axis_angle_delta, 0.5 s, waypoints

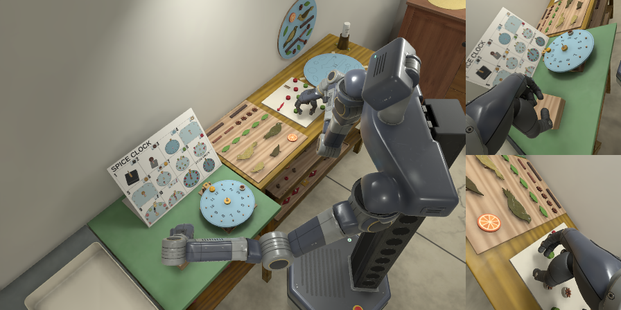R 196 -537 57, 0 1 -100, 98 -21 0, 33, tips 15 23 125, 24 71 125, 6 71 125, -10 40 66, -21 39 60. L 616 219 157, 0 0 -100, -14 99 0, 9, tips 17 -30 106, 18 -64 108, 7 -44 74, -10 -40 66, -21 -39 60. Base. Camera 353 738 1296, 11 -62 -77, -99 -9 -7

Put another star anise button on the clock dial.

right position: -3.5 -5.3 -0.3; rotation: -0.41 0.38 -0.83 1.0; thumb: 0.0 0.0 0.0; index: 0.0 0.0 0.0; middle: 0.0 0.0 0.0; ring: 0.0 0.0 0.0; little: -0.1 0.0 0.0
left position: 0.0 0.0 0.0; gripper: 0.9; thumb: 0.0 0.0 0.0; index: 0.0 0.0 0.0; middle: 0.0 0.0 0.0; ring: 0.0 0.0 0.0; little: 0.0 0.0 0.0
base: 0.0 0.0 0.0
